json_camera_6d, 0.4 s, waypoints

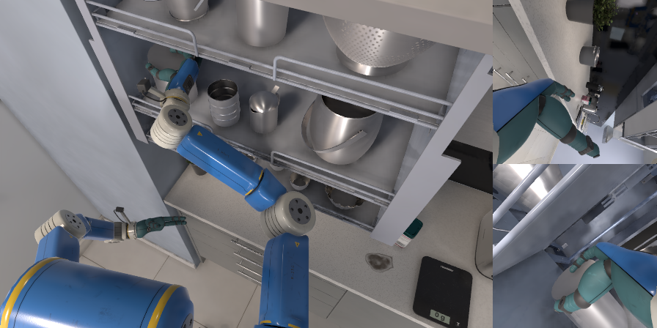R -193 -260 832, -60 -59 54, 79 -57 24, 80, tips 15 -1 124, 21 69 124, 3 118 122. L -271 212 1228, 80 -11 -59, -59 4 -80, 96, tips 15 13 123, 22 -106 124, 4 -107 125. Base. Camera 1264, -4 -57 -82
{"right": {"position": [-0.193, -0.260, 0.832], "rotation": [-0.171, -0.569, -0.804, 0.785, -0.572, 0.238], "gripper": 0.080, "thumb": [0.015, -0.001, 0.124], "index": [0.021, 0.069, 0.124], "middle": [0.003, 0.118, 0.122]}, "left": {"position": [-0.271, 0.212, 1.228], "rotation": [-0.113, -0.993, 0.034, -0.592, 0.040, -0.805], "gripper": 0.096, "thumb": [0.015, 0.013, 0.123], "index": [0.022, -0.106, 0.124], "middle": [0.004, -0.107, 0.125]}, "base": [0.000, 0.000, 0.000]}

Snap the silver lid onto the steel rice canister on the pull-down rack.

{"right": {"position": [-0.202, -0.269, 0.848], "rotation": [-0.178, -0.581, -0.794, 0.781, -0.575, 0.245], "gripper": 0.065, "thumb": [0.014, 0.031, 0.122], "index": [0.021, 0.069, 0.124], "middle": [0.004, 0.082, 0.126]}, "left": {"position": [-0.271, 0.212, 1.227], "rotation": [-0.113, -0.993, 0.033, -0.592, 0.040, -0.805], "gripper": 0.096, "thumb": [0.016, 0.013, 0.123], "index": [0.021, -0.106, 0.124], "middle": [0.004, -0.107, 0.125]}, "base": [0.000, 0.000, 0.000]}
